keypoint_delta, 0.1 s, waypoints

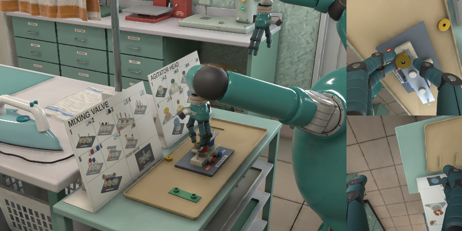R 371 474 1801, 0 100 0, -61 0 -80, 126, tips 0 -75 146, 12 74 147, -12 74 147. L 87 690 1356, 0 100 -2, -50 1 86, 30, tips 0 24 145, 12 -23 146, -12 -23 146. Base. Camera 798, 0 40 92, 100 0 0

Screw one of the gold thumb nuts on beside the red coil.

R501499499500500500500501501 L499499498484501474519501531t500500500i500500500m500501500 B500499500
